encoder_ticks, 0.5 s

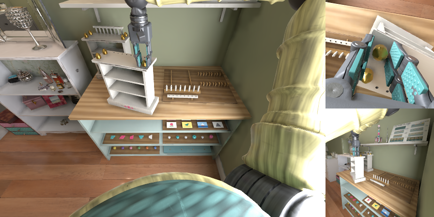R joints 137 43 57 107 -58 -84 -95, 672 -191 332, 0 -1 -100, 54 84 -1, 30. Torso joints 515. Base. Camera 123 -34 614, 63 -29 -73, -42 -91 0
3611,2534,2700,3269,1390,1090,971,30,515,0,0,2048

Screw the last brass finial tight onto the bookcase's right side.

3651,2514,2643,3268,1421,1124,1282,16,515,0,0,2048
